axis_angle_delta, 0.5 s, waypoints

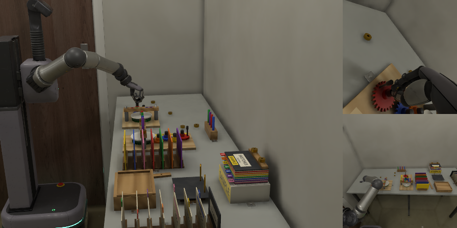R 543 -90 63, 0 0 -100, 100 0 0, 0, tips 13 36 103, 20 44 105, 5 45 104, -8 34 52. Base. Camera 471 -2193 655, 11 95 -30, 99 -12 -1

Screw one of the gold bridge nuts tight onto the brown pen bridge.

position: 0.0 0.0 0.7; rotation: 0.30 -0.95 0.08 0.2; gripper: 0.5; thumb: 0.0 -0.7 0.1; index: 0.0 0.5 0.0; middle: 0.0 0.5 0.1; ring: 0.0 0.0 0.3
base: 0.0 0.0 0.0
